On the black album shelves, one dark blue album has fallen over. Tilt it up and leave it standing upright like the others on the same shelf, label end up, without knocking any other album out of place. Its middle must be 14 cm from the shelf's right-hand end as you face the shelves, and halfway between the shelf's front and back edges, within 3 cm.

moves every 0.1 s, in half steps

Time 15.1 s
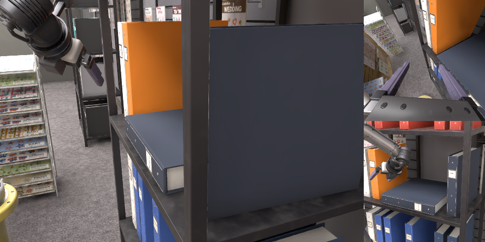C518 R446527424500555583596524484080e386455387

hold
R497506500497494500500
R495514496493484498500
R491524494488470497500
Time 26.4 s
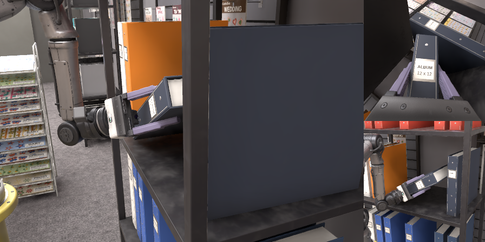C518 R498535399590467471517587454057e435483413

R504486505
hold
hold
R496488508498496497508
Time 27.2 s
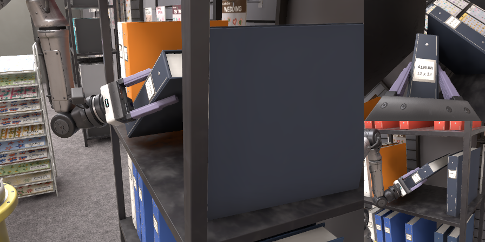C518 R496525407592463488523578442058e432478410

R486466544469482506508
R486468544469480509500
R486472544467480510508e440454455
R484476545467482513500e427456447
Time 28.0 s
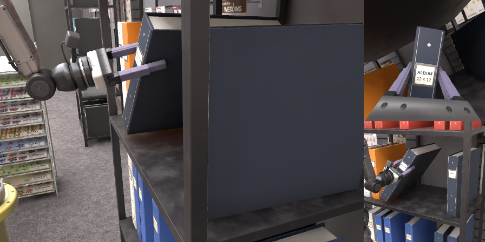C518 R490515425595480524531553421059e405462391

R486488544468486517500e422480441
R484488542471488517500e430486445
R483490543471488517500e442490451
R484500542469490519508
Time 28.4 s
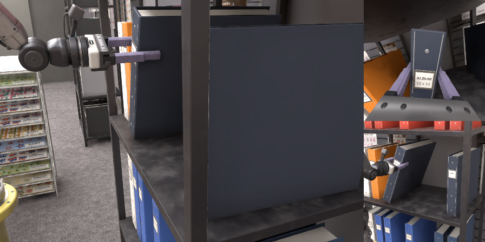C518 R486512436593502537534536413058e391459380

R483508543470490520500
R481522545471490522500
R481536545468492524500
R483550543467492525500
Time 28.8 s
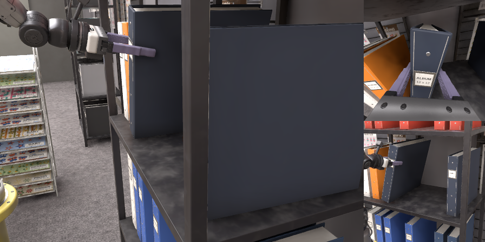C518 R482515446589523540535523409058e389456376

R483558541468492527500
R484564535466494528508
R486564531466496528500
R488560527466496528500
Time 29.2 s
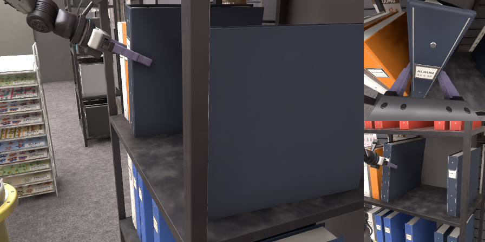C518 R479522453582544537536511407058e393454380

R489554521468498527500
R491544514475500524500
R495528506482500519500
R498520501491500512500
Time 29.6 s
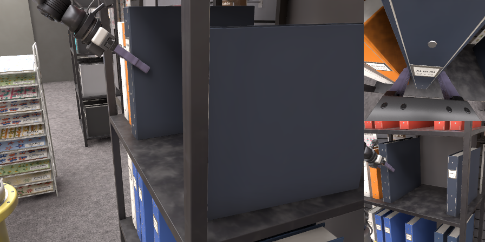C518 R477528457572562529537500407057e397452386

hold
hold
hold
R501500494498502501504
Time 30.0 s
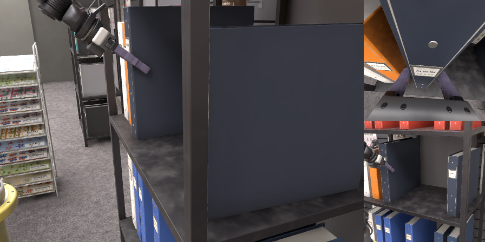C518 R477528457572563529537500407058e397452386

R502488493500502500500
R508478487502502496500
R511476479503502490500
R518478464
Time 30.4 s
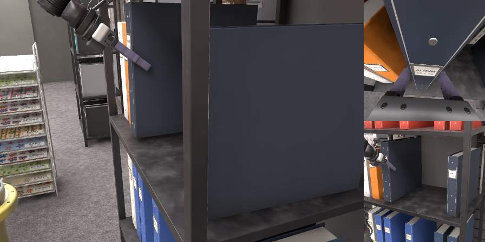C518 R478526454573562529537500407057e396452384

R523486447503502490500
R527490429503504490500
R528492421503506490500
R530492417501506492500
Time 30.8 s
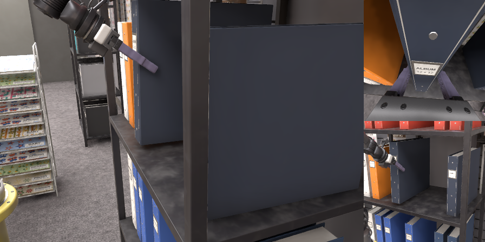C518 R483525441575560529536500407057e390453379

R530492417501506494500
R530492417501506494500
R530492417501508494500
R530490417501508494500
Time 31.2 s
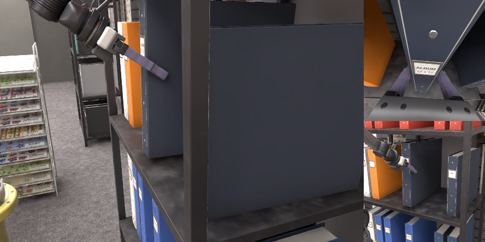C518 R491526421577558526532500405057e385453379

R530488417501506494500
R530488417502504493500
R530486417501506492500
R533486417
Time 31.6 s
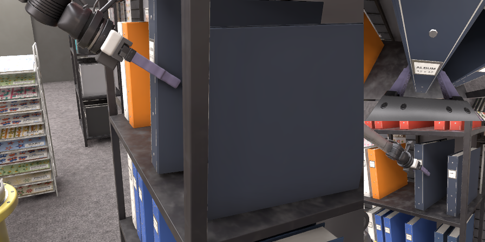C518 R498526403579556524530500404057e385454383

R532486420
R530486424502502493500
R526492432
R520496450500502493500
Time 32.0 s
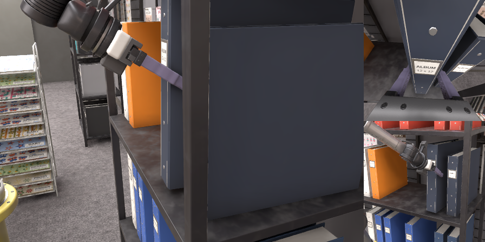C518 R504525387580555525529500404057e392453385

R513502468
R507510482
R503518490500502497500e518496497
R500514497
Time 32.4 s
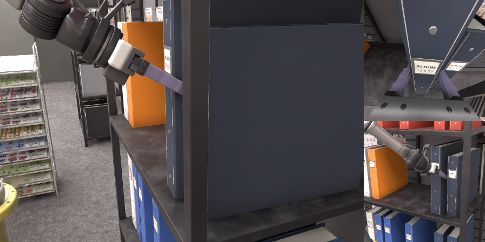C518 R505527384581553525529500404057e396453385

hold
hold
hold
R498506501498500504510
R500506500498500504508
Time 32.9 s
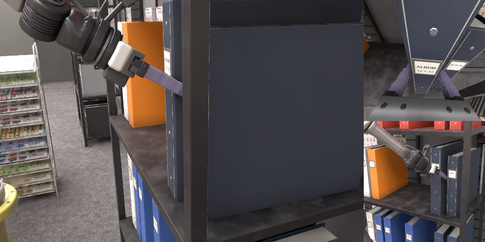C518 R505528384581553524529500404066e396453384

hold
hold
R494502499500500503500
R485502497
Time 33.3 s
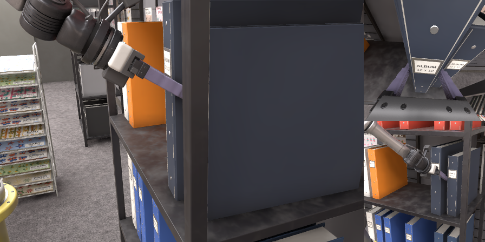C518 R504528384581554524529499404065e396453384

R467506490498500504500
R447518483498500507500
R434524480497500510500
R430528481497500512500
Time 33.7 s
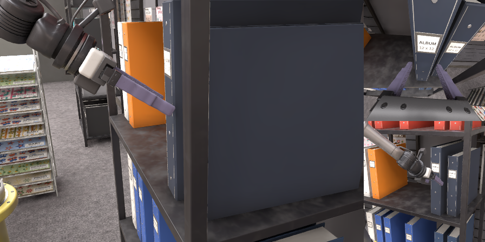C518 R492532380577559523529499404065e390453387

R439524483495500514500e465510519
R455518487497500512500e473512518
R472512489497500510515
R488506494
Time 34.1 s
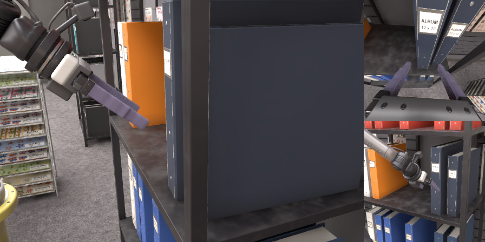C518 R484535377573565522529499404074e384455391

R497502500
hold
hold
hold
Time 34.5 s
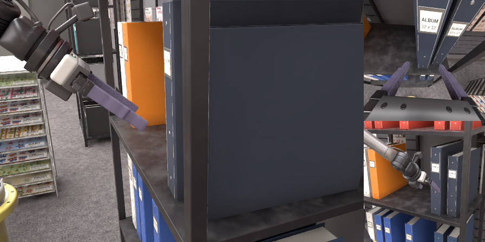C518 R483536377572565522529499404080e383455391

hold
hold
hold
hold
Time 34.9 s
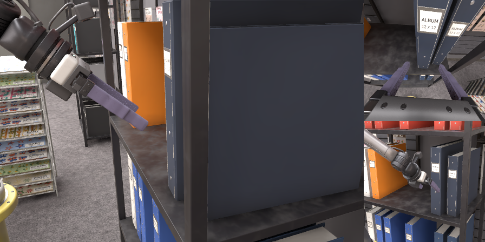C518 R483536377572565522529499404080e383455391

hold
hold
hold
hold
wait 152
done
